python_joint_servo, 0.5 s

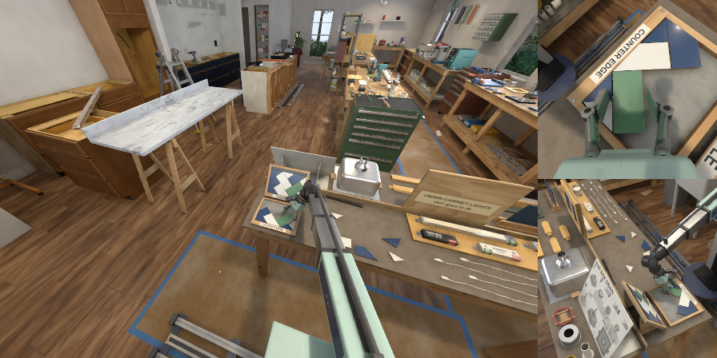R joints -15 78 149 142 34 -98 60, 657 295 840, -44 46 -77, 72 69 0, 60. Torso joints 688. Base. Camera 35 196 1685, 71 23 -66, 31 -95 0
arm.servo_j([-0.264, 1.354, 0.149, 0.142, 0.594, -1.706, 1.043])
arm.gripper.move(0.060)
torso.move(0.688)
base.move(0.000, 0.000, 0.000)

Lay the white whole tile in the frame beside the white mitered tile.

arm.servo_j([-0.122, 1.381, 0.119, 0.112, 0.657, -1.683, 1.066])
arm.gripper.move(0.065)
